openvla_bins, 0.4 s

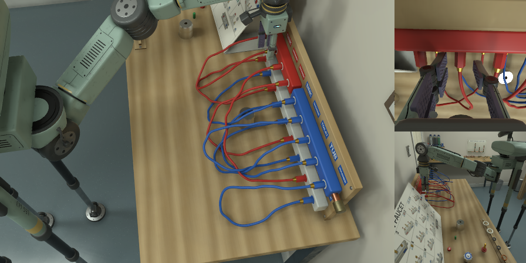R 202 -238 1042, 7 51 86, 17 84 -51, 40. Base. Camera 935, 0 -52 -86

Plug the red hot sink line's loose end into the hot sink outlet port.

86 119 101 128 128 128 86 128 128 128
